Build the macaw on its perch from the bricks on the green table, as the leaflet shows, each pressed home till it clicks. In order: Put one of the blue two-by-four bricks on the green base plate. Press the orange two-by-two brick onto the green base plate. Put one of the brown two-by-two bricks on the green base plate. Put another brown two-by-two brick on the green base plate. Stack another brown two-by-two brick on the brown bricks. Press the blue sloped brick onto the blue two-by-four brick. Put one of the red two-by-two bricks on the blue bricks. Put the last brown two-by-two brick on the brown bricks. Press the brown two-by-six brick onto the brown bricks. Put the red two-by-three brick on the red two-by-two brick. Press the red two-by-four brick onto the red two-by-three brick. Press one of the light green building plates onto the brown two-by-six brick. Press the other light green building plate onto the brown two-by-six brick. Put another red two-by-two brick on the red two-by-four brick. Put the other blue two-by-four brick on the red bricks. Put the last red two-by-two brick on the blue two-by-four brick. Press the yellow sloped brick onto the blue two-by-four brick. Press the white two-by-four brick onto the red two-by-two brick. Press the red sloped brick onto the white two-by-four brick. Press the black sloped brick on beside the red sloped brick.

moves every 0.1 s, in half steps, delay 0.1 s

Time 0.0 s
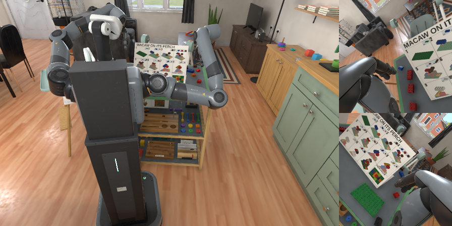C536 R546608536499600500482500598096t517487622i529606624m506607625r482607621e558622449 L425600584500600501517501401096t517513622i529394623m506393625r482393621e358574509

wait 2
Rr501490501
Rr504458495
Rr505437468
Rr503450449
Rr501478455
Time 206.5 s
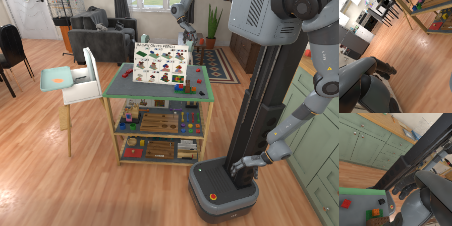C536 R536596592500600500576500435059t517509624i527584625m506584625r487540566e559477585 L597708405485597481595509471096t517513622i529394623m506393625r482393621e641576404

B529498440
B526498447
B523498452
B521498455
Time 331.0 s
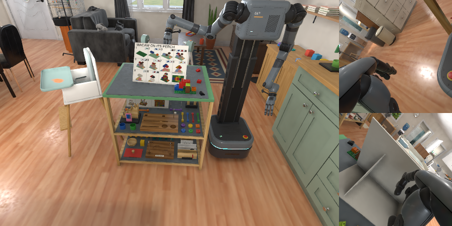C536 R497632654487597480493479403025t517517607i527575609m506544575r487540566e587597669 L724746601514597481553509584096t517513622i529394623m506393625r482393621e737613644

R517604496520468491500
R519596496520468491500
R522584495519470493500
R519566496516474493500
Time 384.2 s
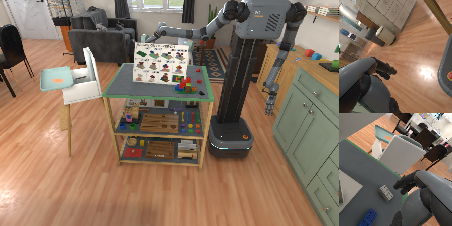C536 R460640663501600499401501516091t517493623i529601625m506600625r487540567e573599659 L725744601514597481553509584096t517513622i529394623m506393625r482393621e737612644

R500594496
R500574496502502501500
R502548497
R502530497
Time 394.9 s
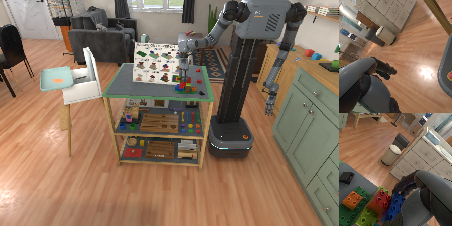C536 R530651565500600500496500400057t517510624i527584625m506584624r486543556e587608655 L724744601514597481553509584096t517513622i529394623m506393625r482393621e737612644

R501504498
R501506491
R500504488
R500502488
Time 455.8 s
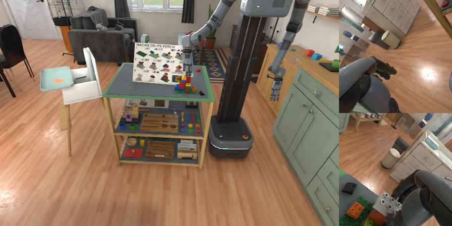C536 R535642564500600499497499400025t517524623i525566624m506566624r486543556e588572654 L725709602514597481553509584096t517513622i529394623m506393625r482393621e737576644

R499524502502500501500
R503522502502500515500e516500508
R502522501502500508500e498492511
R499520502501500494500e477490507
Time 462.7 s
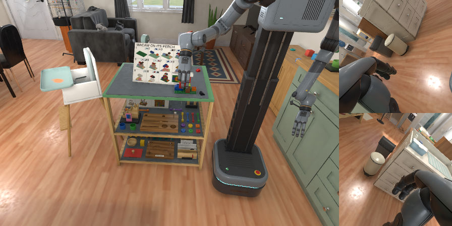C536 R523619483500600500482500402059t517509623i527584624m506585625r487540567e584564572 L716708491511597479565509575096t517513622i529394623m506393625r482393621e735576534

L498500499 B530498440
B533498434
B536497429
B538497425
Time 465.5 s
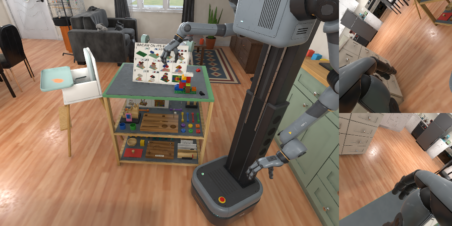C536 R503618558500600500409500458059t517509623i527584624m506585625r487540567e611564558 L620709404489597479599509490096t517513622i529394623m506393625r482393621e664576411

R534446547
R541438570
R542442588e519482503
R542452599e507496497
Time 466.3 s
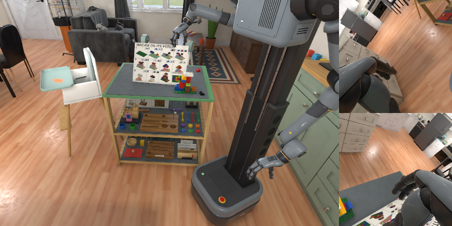C536 R518598592499600500409499458059t517509623i527584624m506585625r487540567e616557562 L620709404489597479599509490096t517513622i529394623m506393625r482393621e663576411

R530480613
R528480614
R525478615
R520476614501502498500
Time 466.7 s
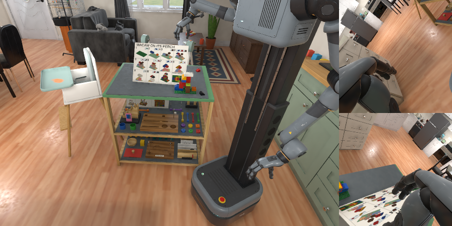C536 R524594618500600500409499458059t517509623i527584624m506585625r487540567e611552570 L620709404489597479599509490096t517513622i529394623m506393625r482393621e664576411

R517476612501506498500
R514478610500518500500
R510478605500534500500
R505478598501546498500
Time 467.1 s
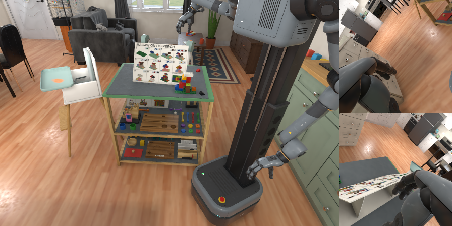C536 R527589642499600499406499466059t517509623i527584624m506585625r487540567e600544580 L620709404489597479599509490096t517513622i529394623m506393625r482393621e664576411

R504480592504550498500
R501482588503554499500
R501490585503558499500
R509512579503560499500
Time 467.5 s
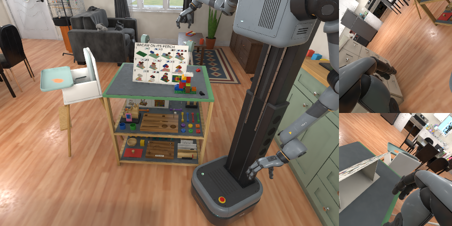C536 R528584662500600499400500503059t517509623i527584624m506585625r487540567e591538585 L620709404489597479599509490096t517513622i529394623m506393625r482393621e664576411

R520534569503560499500
R530556547503562499500
R536570522503562499500
R540578504503560499500
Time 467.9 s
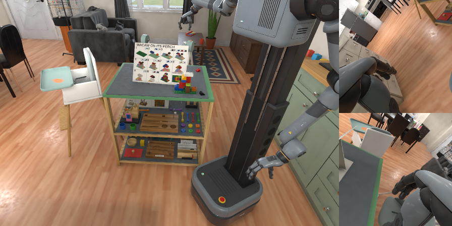C536 R532593674500600499411501546059t517509623i527585624m506585625r487540567e589539585 L620708404489597479599509490096t517513622i529394623m506393625r482393621e664576411

R539580491503560499500
R537584483503558499500
R537584478503554499500
R539588475502550501500
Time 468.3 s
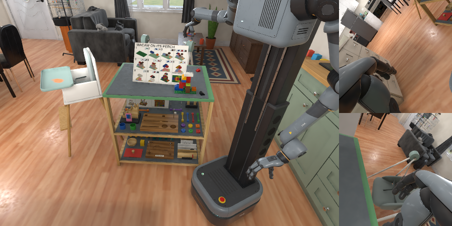C536 R541609673500600499439501579059t517509623i527585624m506585625r487540567e597551577 L620709404489597479599509490096t517513622i529394623m506393625r482393621e664576411

R539592472502544501500e513548456
R544598468503530499500e511540460
R547602466501516498500e507536462
R548606464500508500500
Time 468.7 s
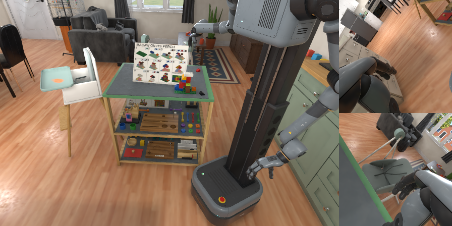C536 R550629667500600500463500593059t517509623i527585624m506585625r487540567e600561568 L620709404489597479599509490096t517513622i529394623m506393625r482393621e664576411

R547606463
R546600465
R544594468
R538580474
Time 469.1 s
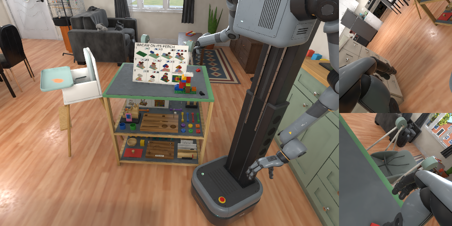C536 R560652660500600500465500594059t517509623i527585624m506585625r487540567e600568561 L620709404489597479599509490096t517513622i529394623m506393625r482393621e664576411

R528562478
R518540486
R511524490
R505510496
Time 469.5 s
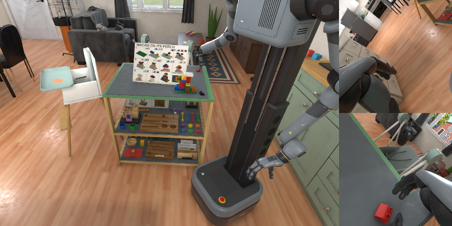C536 R565663656499600500465500594059t517509623i527585624m506585625r487540567e597570559 L620709404489597479599509490096t517513622i529394623m506393625r482393621e664576411

hold
hold
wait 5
R494508501t500506500i499495500m500495500
R490518505
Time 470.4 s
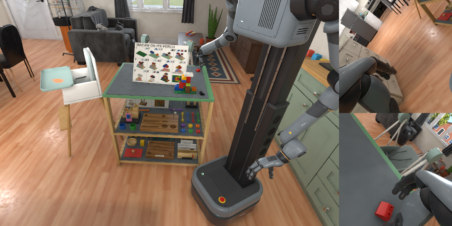C536 R566664655500600500465500594059t517509623i527584624m506585625r487540567e596570559 L620709404489597479599509490096t517513622i529394623m506393625r482393621e664576411

R490530505i499495500m500495500
R492538502498500499500t500504500i500495500m500495500
R493538496497498501500t500504500i500495500m500495500
R498524499500500500500i500495500m500495500
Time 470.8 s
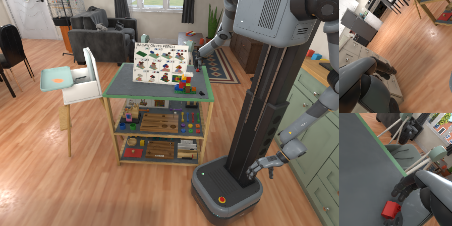C536 R564671656500600499465500594045t517516623i526577625m506578625r487540567e587569563 L620709404489597479599509490096t517513622i529394623m506393625r482393621e664576411

R504508505t500504500i500495500m500495500e454484521
Rt500504500i500496500m500495500e476490511
Rt500504500i500496500m500495500
Rt500504500i500495500m500495500
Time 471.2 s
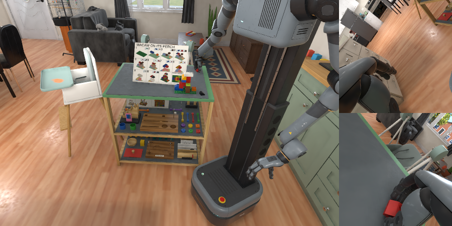C536 R564673656500600500465500594037t517518624i526572625m506571625r487540567e578566567 L620709403489597479599509490096t517513622i529394623m506393625r482393621e664576411

Rt500505500m500495500
Rt500505500i500495500m500495500
Rt500502500i499494500m500498500
Rt500500499i499494500m500500499
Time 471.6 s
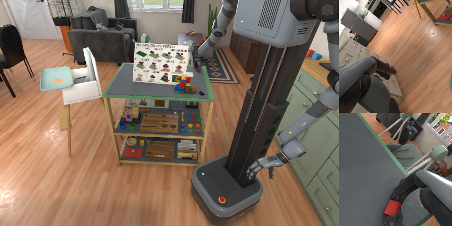C536 R564673657500600500465499594030t517521624i526570625m506566625r487540567e578566568 L620709404489597479599509490096t517513622i529394623m506393625r482393621e664576411

Ri499492499
R501506494i499491499
R501504491i499491499
R501496494t501506500i500495499m500498500
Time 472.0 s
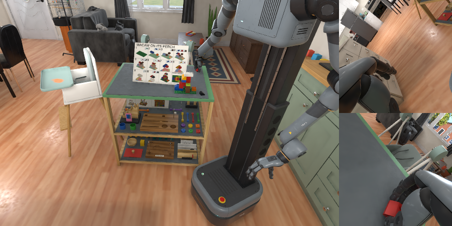C536 R564672657499600501465499594030t517520623i525566626m506567624r487540567e578566568 L620709404489597479599509490096t517513622i529394623m506393625r482393621e664576411

R503484495t502519497i499490497m500493498r500500498
R503468499t503530492i499486495m500488496r500500497e558516472
R497442501t503531490i499484494m500487495r500500497
R493414500t503532489i498481493m500485494r500500497
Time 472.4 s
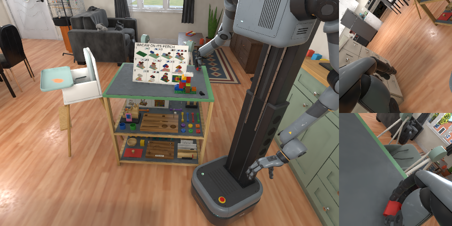C536 R564668656500600499465501594026t516523623i525565625m506565624r487540564e588569563 L620708404489597479599509490096t517513622i529394623m506393625r482393621e664576411

R488394497r500500497
R480386494502500501500t504531490r500500497
R475382494r500500497
R473380495
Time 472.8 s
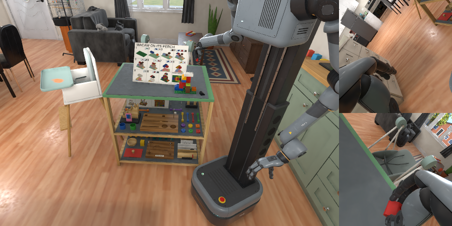C536 R560646655500600501465499594025t515523623i525565625m506565624r487540561e604569556 L620709404489597479599509490096t517513622i529394623m506393625r482393621e664576411

R471380494t505532489r500501497
R470382491
R469384490498500499500
R467382489r500501499
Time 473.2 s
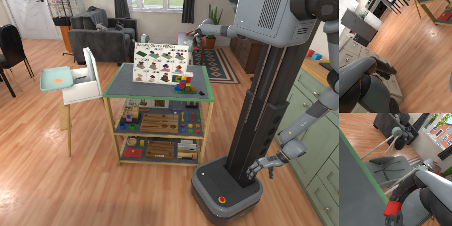C536 R555620653500600501465499594025t516523623i525565625m506565624r487541557e613565555 L620709404489597479599509490096t517513622i529394623m506393625r482393621e664576411

R463386484497502501500
R459388479499506502500
R449398465499510502500
R440410453498514499500
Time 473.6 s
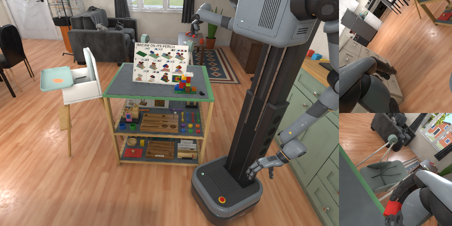C536 R547596649499600501469499595025t516523623i525565625m506565624r487542557e615561558 L620709404489597479599509490096t517513622i529394623m506393625r482393621e664576411

R431436438498516499500
R422466425498516499500
R420498417498518499500
R420520412497518501500
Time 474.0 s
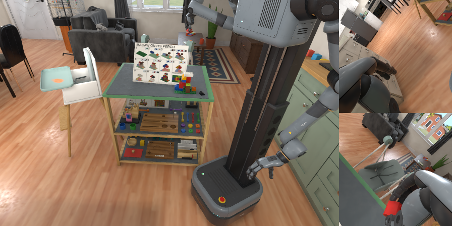C536 R533584635500600501480499598025t516523623i525565625m506565624r487542557e610563561 L620709404489597479599509490096t517513622i529394623m506393625r482393621e664576411

R425532408499518502500
R433534404500518500500e458532481
R441534402498516499500e462528478
R449534397498514499500e463530472
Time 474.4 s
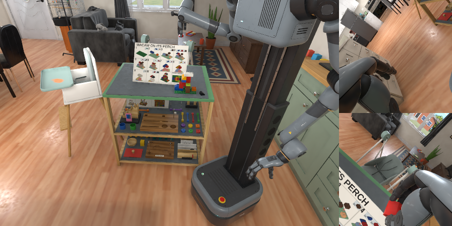C536 R518590615500600501494499600025t516523623i525565625m506565624r487542557e600570557 L620709404489597479599509490096t517513622i529394623m506393625r482393621e664576411

R463538394498512499500e476530463
R475540390500510500500e489528458
R495548395e517514466
R517560402e548494483
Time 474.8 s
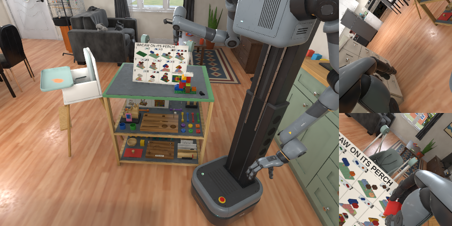C536 R510599592499600501503499600025t516523623i525565625m506565624r487542557e595576549 L620709404489597479599509490096t517513622i529394623m506393625r482393621e664576411

R539570418e568474500
R554578432e576460510
R561580444e574454518
R561576451e563460509
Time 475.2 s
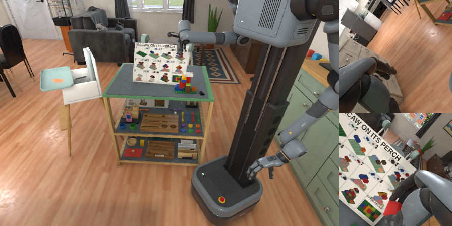C536 R520614575500600501503499600025t516523623i525565625m506565624r487542557e608572548 L620709404489597479599509490096t517513622i529394623m506393625r482393621e664576411

R554568459e550468503
R545556467e536472506
R533538478t506532489i499482494r500501500e522478509
R520522487
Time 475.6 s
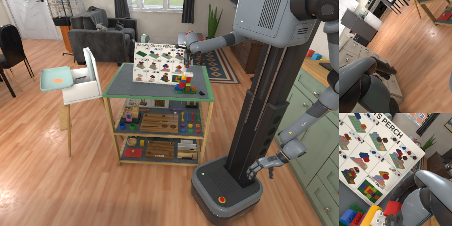C536 R531628566500600500503500600025t516523623i525565625m506565624r487542557e618565550 L620709403489597479599509490096t517513622i529394623m506393625r482393621e664576411

R510512492
hold
hold
R491502504498496496500
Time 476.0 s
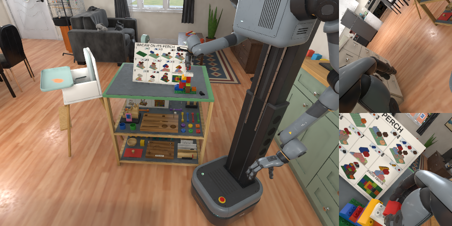C536 R533630565500600500503500600025t518523623i525565625m506564624r486543557e620563550 L620709404489597479599509490096t517513622i529394623m506393625r482393621e664576411

R483506508498492492500
R486512508498494492500
R493518503
R497524501
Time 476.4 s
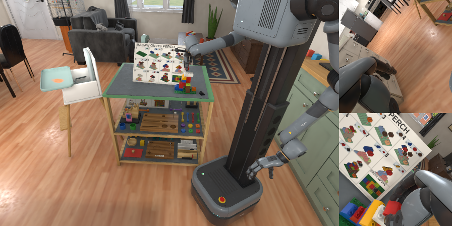C536 R530632566505600499499501600025t518523623i525565625m506564624r486543557e617565551 L620709404489597479599509490096t517513622i529394623m506393625r482393621e664576411

R499526497
R500522496
R501516494
R503506502
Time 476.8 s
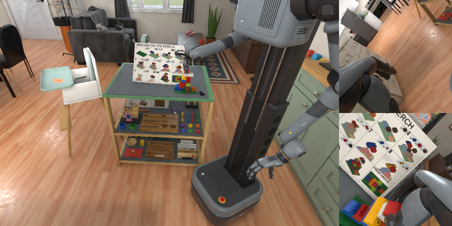C536 R530637566505600499499501600025t518523623i525565625m506564624r486543557e616566550 L620709404489597479599509490096t517513622i529394623m506393625r482393621e664576411

R504500512t503532489
R499500506
R493502496e491502506
R492500490
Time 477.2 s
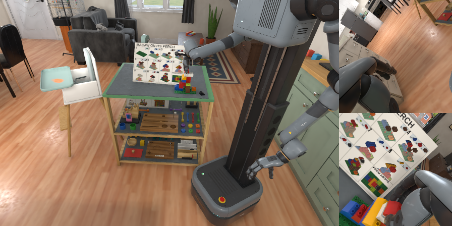C536 R530637566505600499499501600025t517523623i525565625m506565624r486543557e616566550 L620709404489597479599509490096t517513622i529394623m506393625r482393621e664576411

R495498492
R501500498
R507504504
R510502504
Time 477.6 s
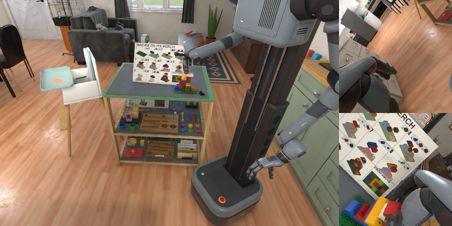C536 R530637566505600499499501600025t517523623i525565625m506565624r486543557e615566551 L620709404489597479599509490096t517513622i529394623m506393625r482393621e664576411

R509500501
R499500502
R492502502
hold
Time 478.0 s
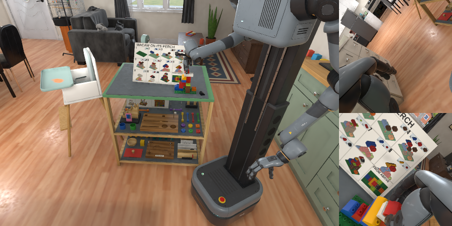C536 R530637566505600499499501600025t517523623i525565625m506565624r486543557e616566551 L620709404489597479599509490096t517513622i529394623m506393625r482393621e664576411

R498504499
R500510500
R500516500
R500518500
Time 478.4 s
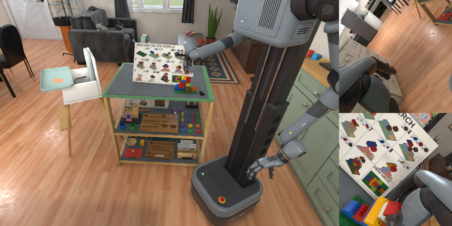C536 R530638566505600499499501600025t517523623i525565625m506564624r486543557e615566551 L620709403489597479599509490096t517513622i529394623m506393625r482393621e664576411

R498516499
hold
hold
R498506499
R500500500
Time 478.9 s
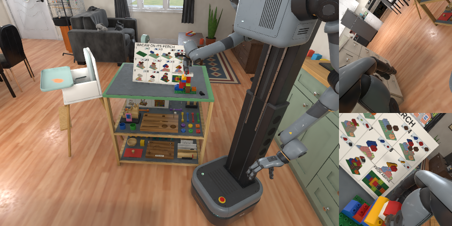C536 R530639566504600499500501600025t517523623i525565625m506565624r486543557e615567551 L620709403489597479599509490096t517513622i529394623m506393625r482393621e664576411

R500498500
hold
hold
R498490499
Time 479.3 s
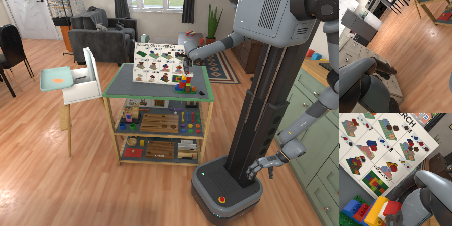C536 R530638566505600499500501600025t517523623i525565625m506565624r486543557e615566551 L620709404489597479599509490096t517513622i529394623m506393625r482393621e664576411

R498484499
R500486500
hold
hold
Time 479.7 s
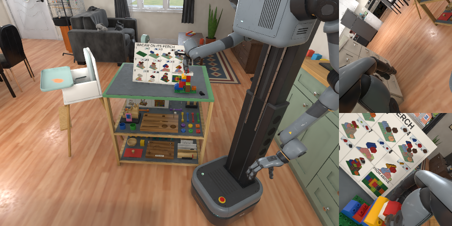C536 R530636566505600499499501600025t517523623i525565625m506565624r486543557e616566551 L620709404489597479599509490096t517513622i529394623m506393625r482393621e664576411

R500500500
hold
hold
R500498500
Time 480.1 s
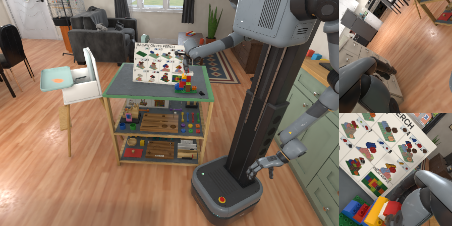C536 R530636566505600499499501600025t517523623i525565625m506565624r486543557e616566551 L620709404489597479599509490096t517513622i529394623m506393625r482393621e664576411

hold
R500504500
R500510500
R500516500
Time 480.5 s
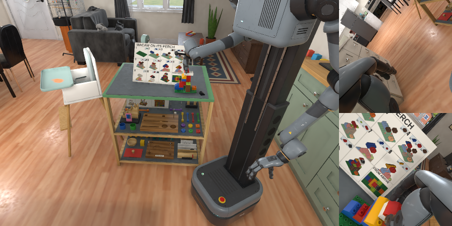C536 R530637566505600499499501600025t517523623i525565625m506565624r486543557e616566551 L620709404489597479599509490096t517513622i529394623m506393625r482393621e664576411

R500518500
R498514499e495500504
R498514499
R500514500500500504500
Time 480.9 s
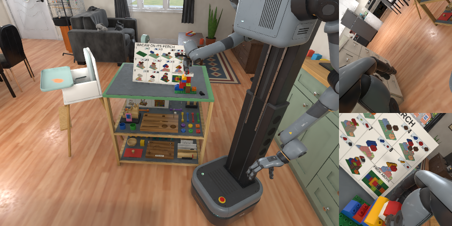C536 R530639566504600499500501600025t516523623i525565625m506565624r486543557e615566551 L620709403489597479599509490096t517513622i529394623m506393625r482393621e663576411

R500514500497500508500
R498514499498500496500
R494514499499500483500
R494514499499500490500
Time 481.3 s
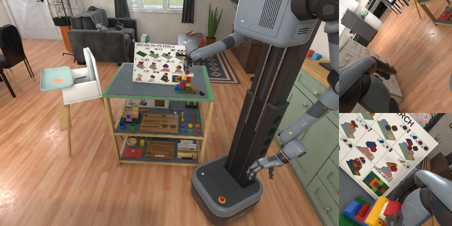C536 R531639566503600499500501600025t516523623i525565625m506565624r486543557e616566551 L620709403489597479599509490096t517513622i529394623m506393625r482393621e663576411

R498512499498498503500
R500504500499498506500
R498496499
R498496499
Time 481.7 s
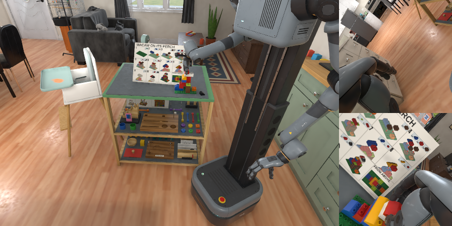C536 R530638566505600499499501600025t516523623i525565625m506565624r486543557e615566551 L620709403489597479599509490096t517513622i529394623m506393625r482393621e663576411

R498496499
hold
hold
hold
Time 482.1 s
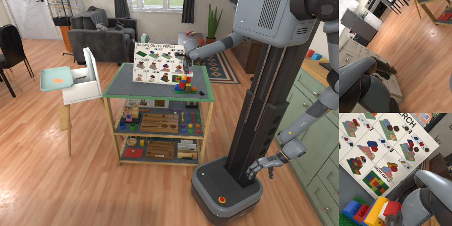C536 R530638566505600498499502600025t517523623i525565625m506565624r486543557e615566551 L620708404489597479599509490096t517513622i529394623m506393625r482393621e664576411

hold
Rt503532489
hold
hold
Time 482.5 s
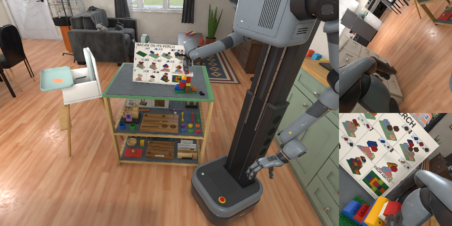C536 R530638566505600498499502600025t516523623i525565625m506565624r486543557e615566551 L620708404489597479599509490096t517513622i529394623m506393625r482393621e664576411

hold
hold
R500500500t501517496i499490497m500493497
Rt501500500i500499500m500499500
Rt500499500i500501500m500501500
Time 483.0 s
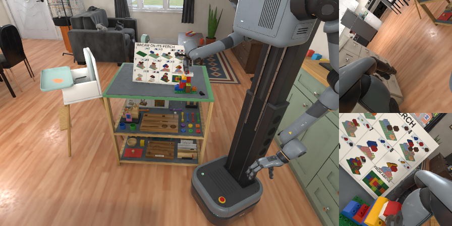C536 R530638566505600499499502600026t516522623i525565625m506565624r486543557e615566551 L620709404489597479599509490096t517513622i529394623m506393625r482393621e664576411

Rt500499500i500502500m500502500
Rt500499500i500502500m500502500
Rt500498500i500503500m500502500
Rt500494499i501510499m500508500r500499504
Rt501490499i501514499m500513500r500498506
